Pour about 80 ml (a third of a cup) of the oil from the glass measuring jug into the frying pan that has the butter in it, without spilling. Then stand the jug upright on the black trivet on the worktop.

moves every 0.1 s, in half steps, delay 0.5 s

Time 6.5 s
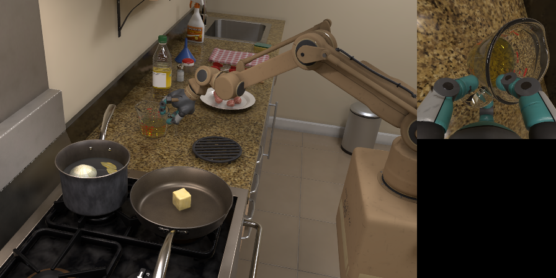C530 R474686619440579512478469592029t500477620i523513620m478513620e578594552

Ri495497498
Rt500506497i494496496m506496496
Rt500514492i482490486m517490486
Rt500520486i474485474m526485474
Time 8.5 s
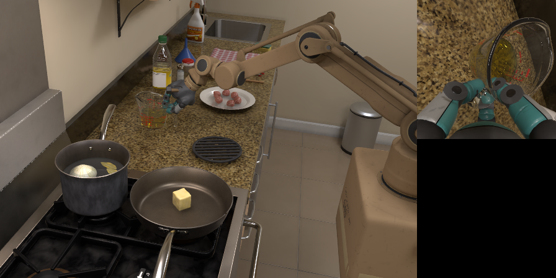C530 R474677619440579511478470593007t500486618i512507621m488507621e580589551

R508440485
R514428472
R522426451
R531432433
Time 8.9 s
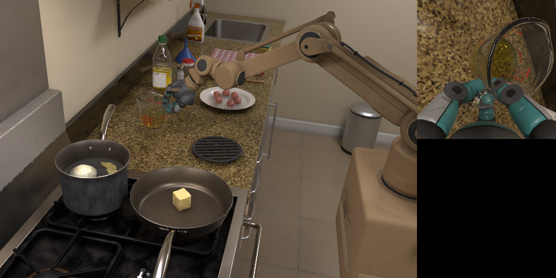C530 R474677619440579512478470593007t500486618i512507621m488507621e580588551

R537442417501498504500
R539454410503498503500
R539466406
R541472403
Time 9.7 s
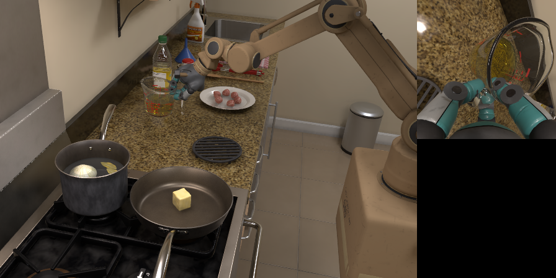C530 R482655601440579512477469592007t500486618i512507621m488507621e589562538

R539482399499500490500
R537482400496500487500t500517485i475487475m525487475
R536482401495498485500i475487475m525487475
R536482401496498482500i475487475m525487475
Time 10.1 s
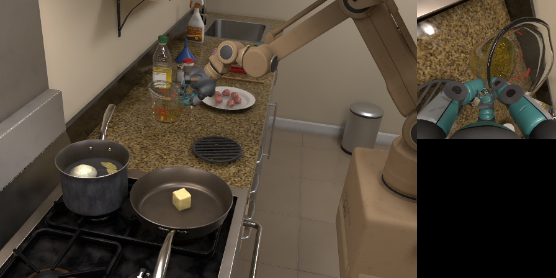C530 R491651580440579513477468592007t500486618i512507621m488507621e596550527

R536482401496500480500i475487474m525487475
R536482401496500480500i475487474m525487475
R536484401496500480500i475487475m525487475
R534486401496500480500i475487475m525488475
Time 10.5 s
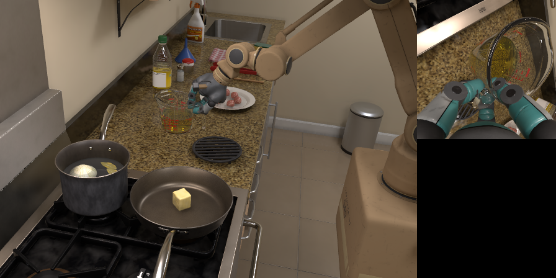C530 R499648560447584512474471592007t500486618i512507621m488507621e603542516

R533486399496500480500i475487475m525488475
R533486399496498482500i475487475m525488475
R533488399496498482500i475487475m525488475
R535490399496500482500i475487475m525488475
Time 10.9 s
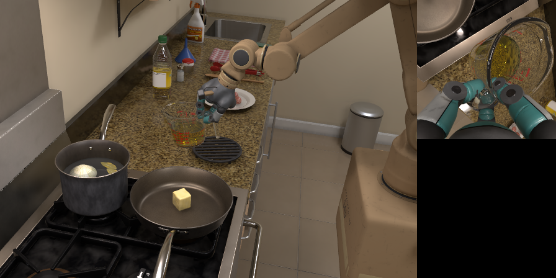C530 R506645539461591509469478593007t500486618i512507621m488507621e610537507

R533490399495500483500i475487475m525488475
R534490401495500485500i475487475m525488475
R534492407498500486500i475487475m525488475
R530494415498500488500i475487475m525488475
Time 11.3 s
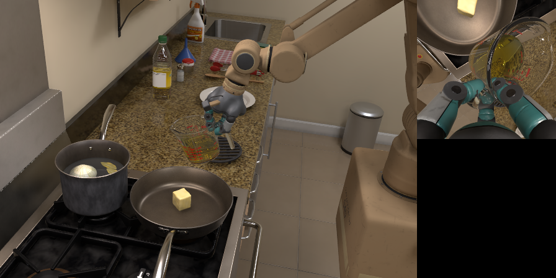C530 R514643518475597507466485593007t500486618i512507621m488507621e615535500

R524494429498500492500i475487475m525488475
R517494448498500494500i475487475m525488475
R510494472i475487475m525488475
Ri475487475m525488475
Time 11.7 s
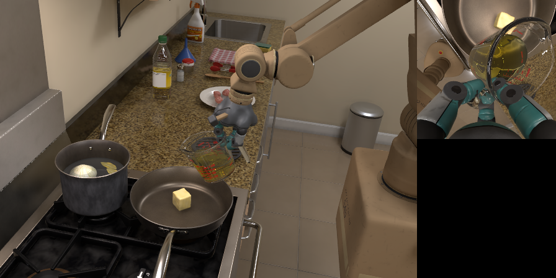C530 R521642497488599504465492593007t500486618i512507621m488507621e617534495

R502494499498500501500i475488475m525488476
Ri475488475m525488476
Ri475488475m525488476
Ri475488475m525488476
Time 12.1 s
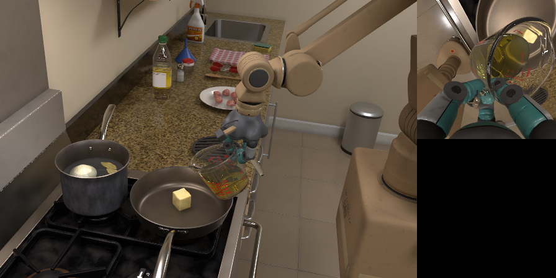C530 R526641482496600503464495593007t500486618i512507621m488507621e618534492

Ri475488475m525488476
Ri475488475m525488476
R500494500499500498500i475488475m525489476
R496492501498500492500i475488475m525489476
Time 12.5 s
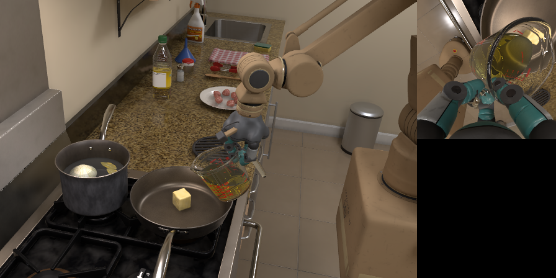C530 R527641481497600503464497593007t500486617i512507621m488507621e618534492

R494490502498500488500i475488475m525489476
R494490502498500488500i475488475m525489476
R494490502498500488500i475488475m525489476
R492490502498500488500i475488475m525489476
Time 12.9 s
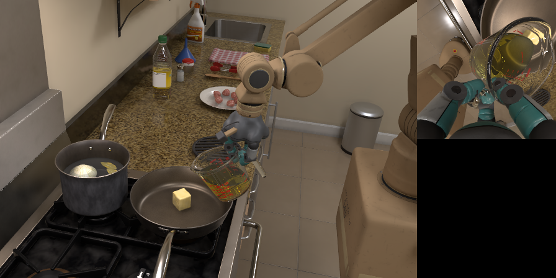C530 R527641481497600503464497593007t500486617i512507621m488507621e618534492

R492490502496500489500i475488475m525489476
R494492502497500490500i475488475m525489476
R496494501499500492500i475488475m525489476
R496494499500500494500i475488475m525489476
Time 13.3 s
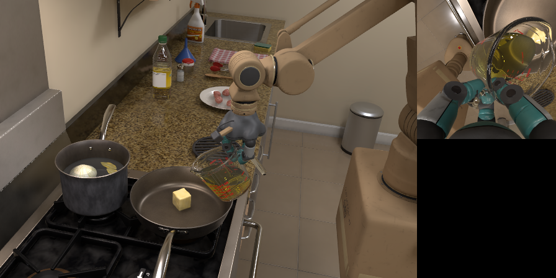C530 R526640481505600501464501593007t500486617i512507621m488507621e614535492

R494492500498500494500i475488475m525489476
R494492502498500492500i474488475m525489476
R496494501498500492500i475488475m525489476
R496494501500500494500i475488475m525489476
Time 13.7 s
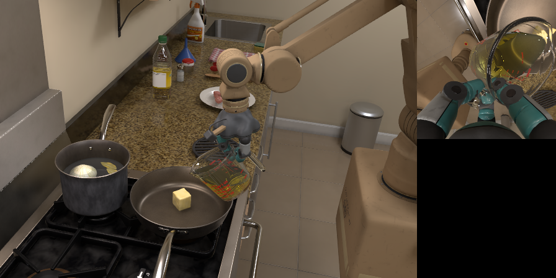C530 R524640481514599499465506593006t500486617i512507621m488507621e609537492

R496494501501500496500i474488475m525489476
Ri474488475m525489476
Ri474488475m525489476
Ri474488475m525489476
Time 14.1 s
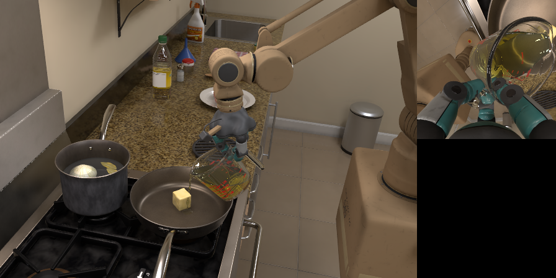C530 R523639481520598498465509593006t500486617i512507621m488507621e606538492

Ri475488475m525489476
Ri474488475m525489476
Ri474488475m525489476
Ri474488475m525489476
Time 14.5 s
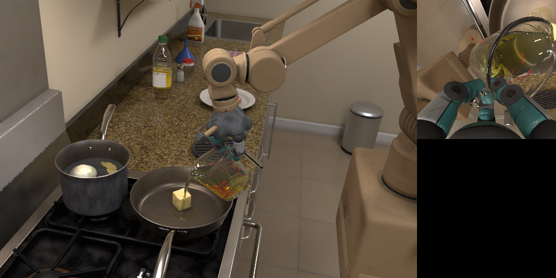C530 R522639481524597498465511593006t500486617i512507621m488507621e603540491

Ri475488475m525489476
Ri475488475m525489476
Ri474488475m525489476
Ri475488475m525489476
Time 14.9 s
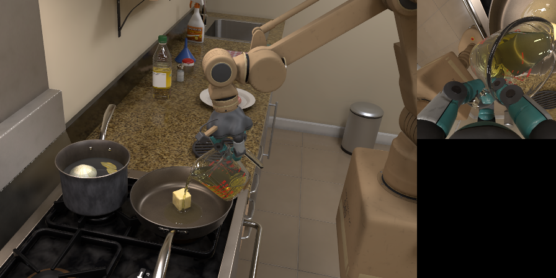C530 R522639481524597498465511593006t500486617i512507621m488507620e603540491

Ri475488475m525489476
Ri474488474m525489476
Ri474488474m525489476
Ri474488474m525490476
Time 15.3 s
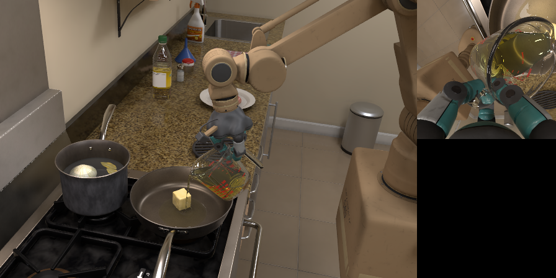C530 R522639481524597498465511593006t500487617i512507621m489507620e603540491

Ri474488474m525490476
Ri474488474m525490476
Ri474488474m525490476
Ri474488474m525490476
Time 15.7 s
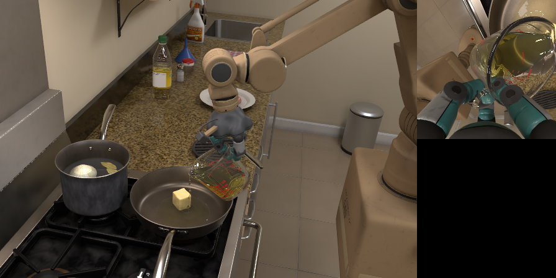C530 R522639481524597498465511593006t500486617i512507621m489507620e603539491

Ri474488474m525490476
Ri474488474m525490476
Ri474488474m525490476
R503494501i474488474m525490476
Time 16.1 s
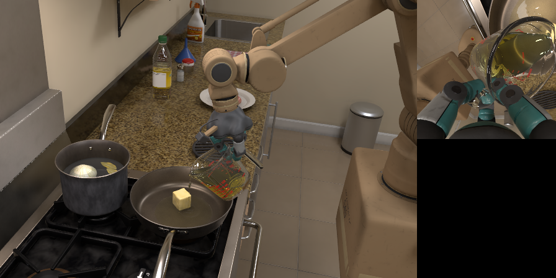C530 R522639481524597498465511593006t500486617i512507621m489507620e603539491

Ri474488474m525490476
Ri474488474m525490476
R502494499i474488474m525490476
Ri474488474m525490476
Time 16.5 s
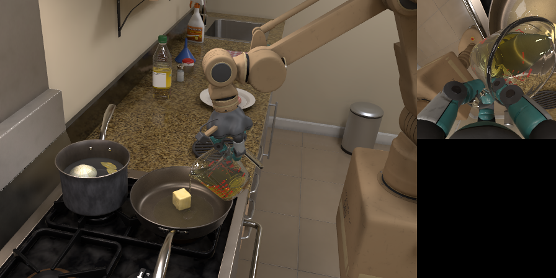C530 R522639481524597498465511593006t500487617i512507621m489507620e603539491

Ri474488474m525490476
Ri474488474m525490476
Ri474488474m525490476
Ri474488474m525490476
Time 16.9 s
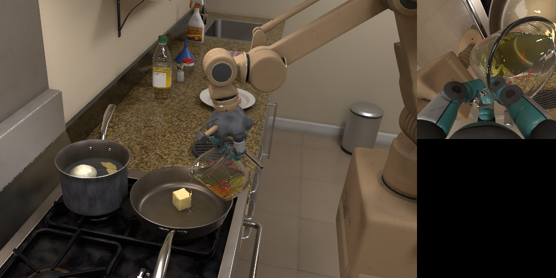C530 R522639481524597498465511593006t500487617i512507621m489507620e604539492

Ri474488474m525490476
Ri474488474m525490476
Ri474488474m525490476
Ri474489474m525490476
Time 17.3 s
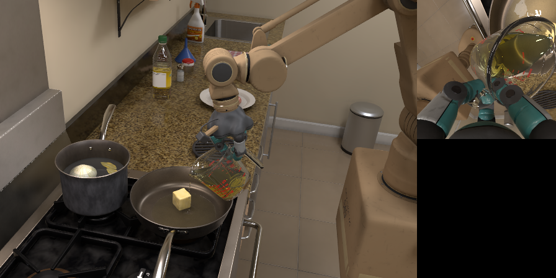C530 R522639481524597498465511593006t500487617i512507621m489507620e604539492

Ri474488474m525490477
Ri474489474m525490477
Ri474489474m525490477
Ri474489474m525490477
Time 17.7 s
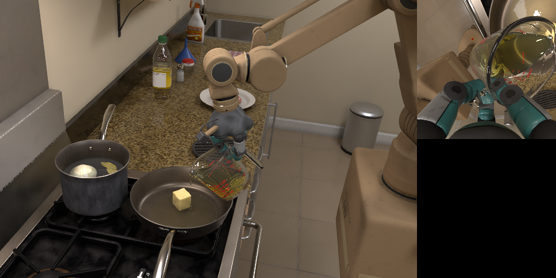C530 R522639481524597498465511593006t500487617i512507621m489507620e604539491

Ri474489474m525490476
Ri474489474m525490477
Ri474489474m525490477
Ri474489474m525490477
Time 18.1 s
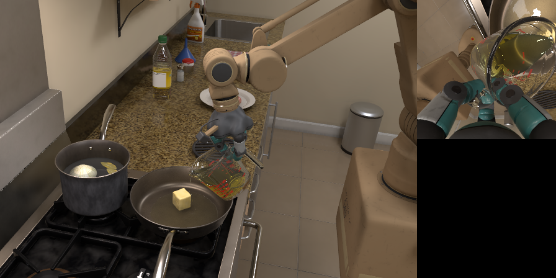C530 R522639481524597498465511593006t500487617i512507621m489507620e604539491

Ri474489474m525490477
Ri474489474m525490477
Ri474489474m525490477
Ri474489474m525490477
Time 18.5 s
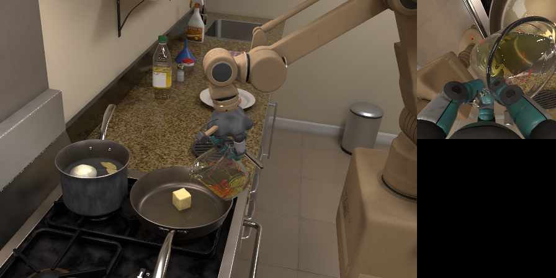C530 R522639481524597498465511593006t500487617i512507620m489507620e604539491

Ri474489474m525490477
Ri474489474m525490477
Ri474489474m525490477
Ri474489474m525490477
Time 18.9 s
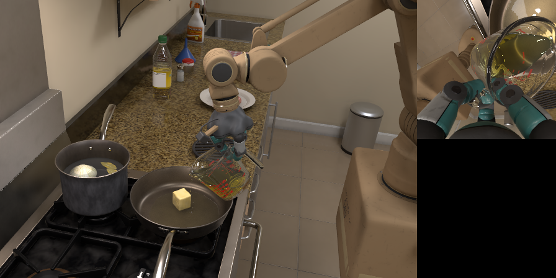C530 R522639481524597498465511593006t500487617i512507620m489507620e604539491

Ri474489474m525490477
Ri474489474m525491477
Ri474489474m525491477
Ri474489474m525491477
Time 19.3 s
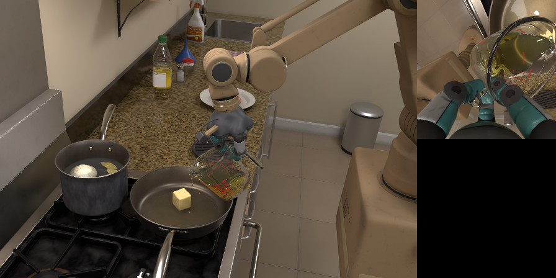C530 R522639481524597498465511593006t500487617i512507620m489507620e604539491

Ri474489474m525491477
Ri474489474m525491477
Ri474489474m525491477
Ri474489474m525491477
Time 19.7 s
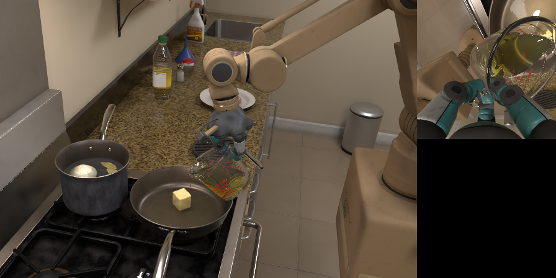C530 R522639481524597498465511593006t500487617i512507620m489507620e604539491

Ri474489474m525491477
Ri474489474m525491477
Ri474489474m525491477
Ri474489474m525491477
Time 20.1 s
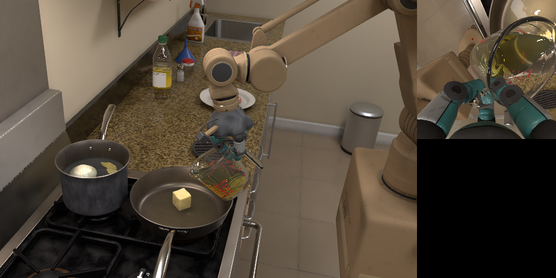C530 R522639481524597498465511593006t500487617i512507620m489507620e604539491

Ri474489474m525491477
Ri474489474m525491477
Ri474489474m525491477
Ri474489474m525491477
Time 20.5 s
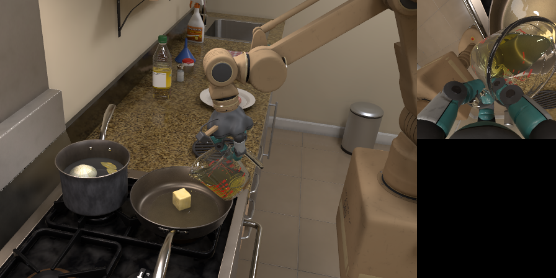C530 R522639481524597498465511593006t500487617i512507620m489507620e604539491

R502496499499500503500i474489474m525491477
R506498500501500510500i474489473m525491477
R512498498504500520500i474489473m525491477
R520500498505500530500i474489473m525491477
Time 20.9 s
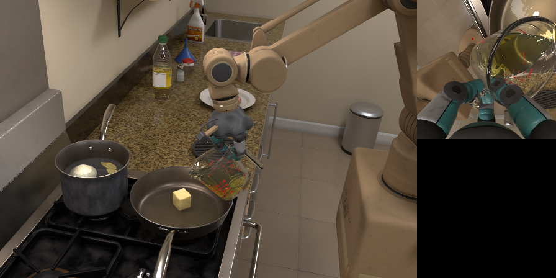C530 R522639481524597498465511593006t500487617i512507620m489507620e604539492

R522502497507500536500i474489474m525491477
R522504497508500537500i474489474m525491477
R520506498506500538500i474489474m525491477
R519510509506500538500i474489474m525491477
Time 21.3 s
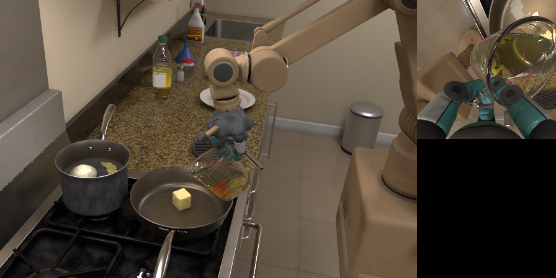C530 R522639481521598498465509593006t500487617i512507620m489507620e605539492

R521510527508500537500i474489474m525491477
R520510550508500539500i474489474m525491477
R517512572508500539500i473489473m525491477
R515512594509500535500i473489473m525491477
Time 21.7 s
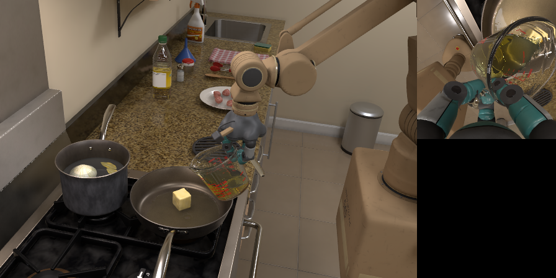C530 R526641481498600503464497593006t500487617i512507620m489507620e617534492

R512512605509502529500i473489473m525491477
R510512612507502523500i473489473m525491477
R509510613506500519500i473489473m525491477
R507508613504500513500i473489473m525491477
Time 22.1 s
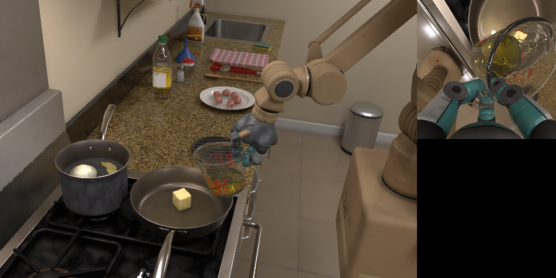C530 R530645486472596508467483593006t500487617i512507620m489507620e627531493

R505506614i473489473m525491477
R502506613503502503500i473489473m525491477
R500508613i473489473m525491477
R502510613i473489473m525491477
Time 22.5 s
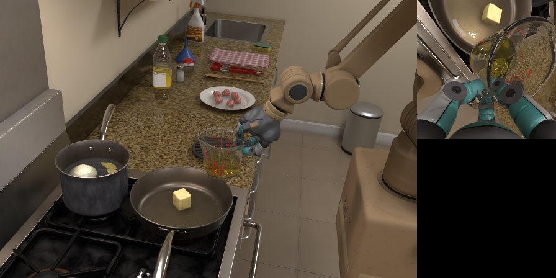C530 R532648507453588512472472592006t500487617i512507620m489507620e629531496

R502512613i473489473m525491477
R504514612i473489473m525491477
R503516610i473489473m525491477
R503522610i473489473m525491477
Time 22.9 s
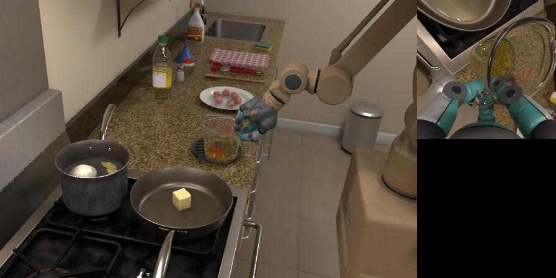C530 R532651531449585513473470592006t500487617i512507620m489507620e624532502

R503528608i473489473m525492477
R503536602i473489473m525492477
R502542594i473489473m525492477
R501550577i473489473m525492477
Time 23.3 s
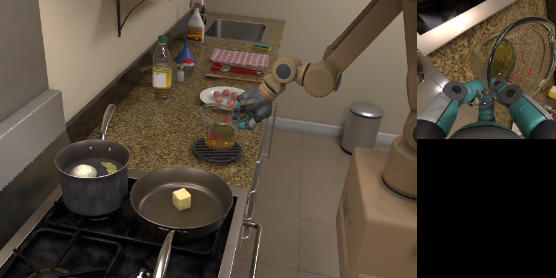C530 R532654555449585513473469591006t500487617i512507620m489507620e617535512

R503552556i473489473m525492477
R504548532i473489473m525492477
R502536514i473489473m525492477
R503518503i473489473m525492477
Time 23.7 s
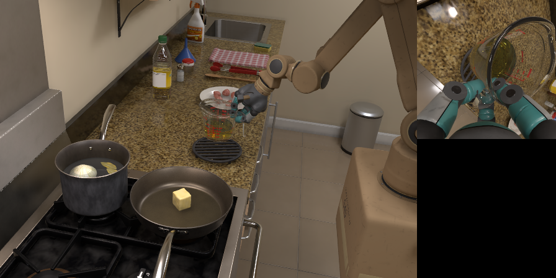C530 R532661577449585514474469591006t500487617i512507620m489507620e610542526

R502502499i473489473m525492477
Ri473489473m525492477
Ri473489473m525492477
Ri473489473m525492477
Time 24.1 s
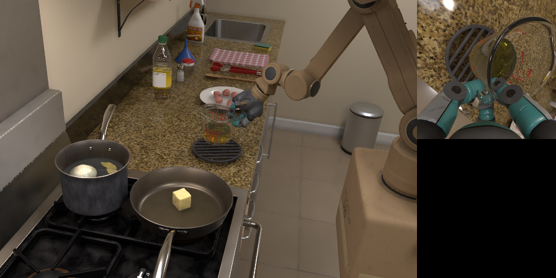C530 R532673591449585514474469591006t500487617i512507620m489507620e603551538

R501496497501498504500i473489473m525492477
R501494497i473489473m525492477
Ri473489473m525492477
Ri473489473m525492477
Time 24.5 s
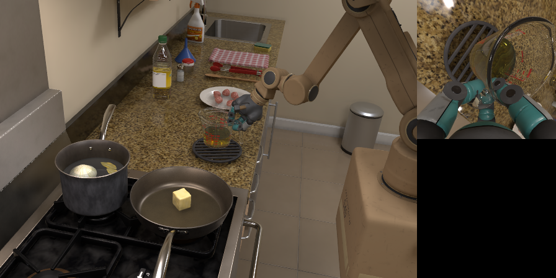C530 R532676591449585514474469591006t500487617i512507620m489507620e602553540

Ri473489473m525492477
Ri473489473m525492477
Ri473489473m525492477
R501498497i473489473m525492477
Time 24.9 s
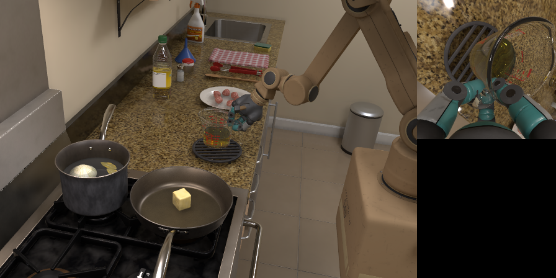C530 R532676591448585514473469591006t500487617i512507620m489507620e602553540

R501504497i473489473m525492477
R502510499501500504500i473489473m525492477
R502514499i473489473m525492477
R502512499499500504500i473489473m525492477
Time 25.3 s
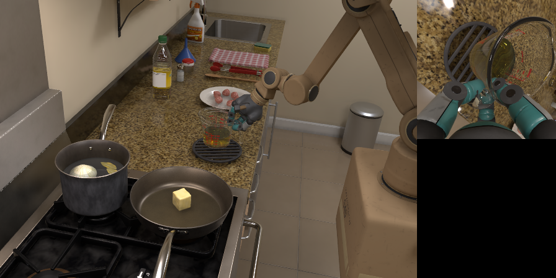C530 R532676591448585514473469591006t500487617i512507620m489507620e602553540

R502510499i473489473m525492477
R504508499i473489473m525492477
R504508499i473489473m525492477
R502506499i473490473m525492477
